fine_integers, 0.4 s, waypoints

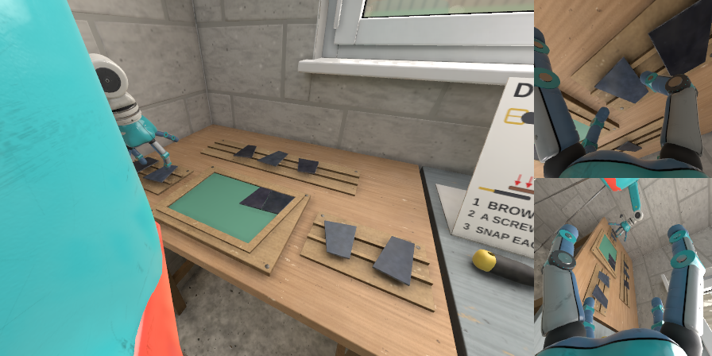R 335 -90 206, -35 93 -7, 89 36 27, 126, tips 0 -73 123, 72 0 123, 0 72 123, -72 0 123. L 158 614 47, 15 10 -98, -56 83 0, 60, tips 0 37 123, 96 0 108, 0 -37 123, -96 0 108. Base. Head 54 34. Camera 128 72 313, 49 67 -57, 81 -59 0
33492,-9006,20593,-7932,-15788,-11137,12610,0,-7256,12322,7237,0,12328,0,7236,12328,-7236,0,12328,15811,61449,4732,-8749,28379,810,6009,0,3673,12332,9645,0,10807,0,-3676,12334,-9579,0,10839,0,0,0,9403,6009

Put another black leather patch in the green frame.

33491,-9026,20600,-7930,-15791,-11141,12610,0,-7253,12323,7235,0,12329,0,7235,12329,-7235,0,12329,16462,61922,1418,-8878,28346,816,6018,0,3678,12329,9667,0,10781,0,-3685,12328,-9585,0,10831,-12,3,0,9400,6009
